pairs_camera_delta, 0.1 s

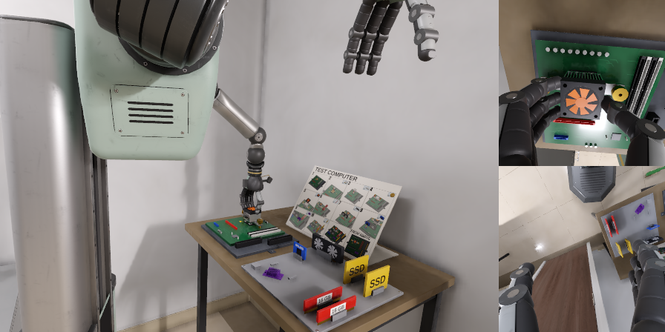R 206 -162 442, -5 98 18, -20 -19 96, 126, tips 0 -75 145, 23 74 147, 0 74 147, -23 74 147. L 14 181 1269, -5 98 21, 53 20 -83, 49, tips 0 33 143, 23 -33 146, 0 -33 146, -23 -33 146. Base. Camera 482, 5 -98 -18

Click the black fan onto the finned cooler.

R: position x=+1 y=-1 z=+3 rotation rx=-0.2 ry=+0.0 rz=+0.1 | L: position x=-4 y=+14 z=+3 rotation rx=-0.6 ry=+0.0 rz=+0.3 grip=-15 thumb thumb_x=+0 thumb_y=-45 thumb_z=-22 index index_x=+0 index_y=+28 index_z=-8 middle middle_x=+0 middle_y=+28 middle_z=-8 ring ring_x=+0 ring_y=+27 ring_z=-7 | base forward=+0 left=+0 turn_left=+0.0
